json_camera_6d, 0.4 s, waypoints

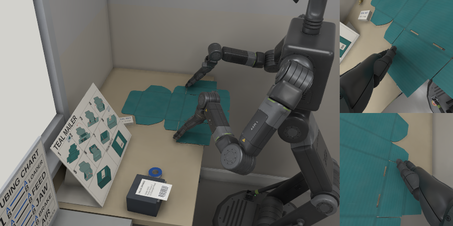R 180 -127 1984, 26 86 43, -83 -2 56, 30, tips 55 104 74, 27 143 97, 4 154 101, -17 145 98, -40 121 88. L 125 108 1658, 27 85 46, 87 -1 -49, 28, tips 56 -104 74, 26 -141 100, 4 -153 103, -18 -145 98, -39 -121 88. Base. Camera 1901, 1 -81 -59
{"right": {"position": [0.180, -0.127, 1.984], "rotation": [-0.490, 0.503, -0.712, -0.831, -0.025, 0.555], "gripper": 0.030, "thumb": [0.055, 0.104, 0.074], "index": [0.027, 0.143, 0.097], "middle": [0.004, 0.154, 0.101], "ring": [-0.017, 0.145, 0.098], "little": [-0.040, 0.121, 0.088]}, "left": {"position": [0.125, 0.108, 1.658], "rotation": [0.410, -0.534, 0.740, 0.871, -0.014, -0.492], "gripper": 0.028, "thumb": [0.056, -0.104, 0.074], "index": [0.026, -0.141, 0.100], "middle": [0.004, -0.153, 0.103], "ring": [-0.018, -0.145, 0.098], "little": [-0.039, -0.121, 0.088]}, "base": [0.000, 0.000, 0.000]}

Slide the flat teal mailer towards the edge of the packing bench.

{"right": {"position": [0.170, -0.127, 1.984], "rotation": [-0.476, 0.511, -0.716, -0.837, -0.011, 0.548], "gripper": 0.028, "thumb": [0.055, 0.104, 0.074], "index": [0.027, 0.143, 0.097], "middle": [0.005, 0.151, 0.104], "ring": [-0.017, 0.145, 0.098], "little": [-0.040, 0.122, 0.085]}, "left": {"position": [0.119, 0.110, 1.659], "rotation": [0.402, -0.538, 0.741, 0.871, -0.024, -0.490], "gripper": 0.028, "thumb": [0.056, -0.104, 0.074], "index": [0.026, -0.144, 0.096], "middle": [0.004, -0.153, 0.102], "ring": [-0.018, -0.145, 0.097], "little": [-0.040, -0.123, 0.085]}, "base": [-0.004, 0.001, -0.009]}
